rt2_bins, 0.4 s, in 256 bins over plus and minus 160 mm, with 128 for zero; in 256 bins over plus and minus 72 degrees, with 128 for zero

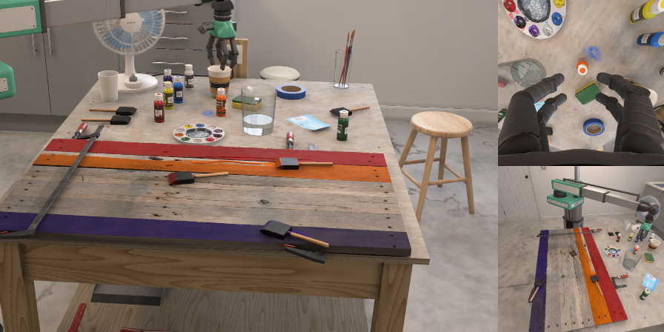R 107 963 193, 0 0 -100, -99 14 0, 48, tips 18 -32 146, 18 32 146, -18 32 146, -18 -32 147. Camera 1855 -496 874, -67 61 -42, 66 75 3

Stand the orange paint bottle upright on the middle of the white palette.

0 125 131 128 128 128 128 157 128 128 128 128 128 128 128 128 128 128 128 128
